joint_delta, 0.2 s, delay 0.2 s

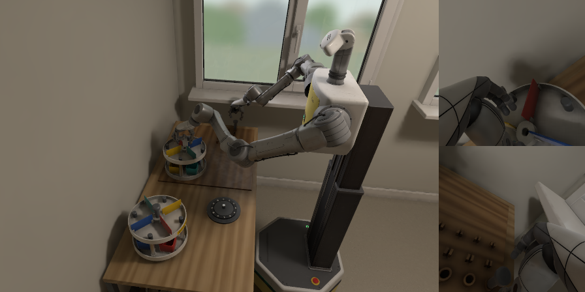R joints -7 82 -35 112 17 -38 81, 469 -553 119, 0 0 -100, 95 -30 0, 34, tips 13 16 134, 16 85 135, 7 47 81, -11 44 72. L joints 57 -1 -54 64 12 -78 65, 724 -131 193, 0 0 -100, -100 2 0, 53, tips 13 -16 134, 25 -85 135, 7 -86 135, -11 -43 72. Torso joints 811. Base. Camera 394 1145 1129, 9 -80 -59, -99 -12 2

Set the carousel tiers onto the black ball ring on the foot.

R500500500500500500500499t500500500i500500499m500500500r500500500 L497505474486509526519491t501495500i500505500m500505500r500500500 B500500500
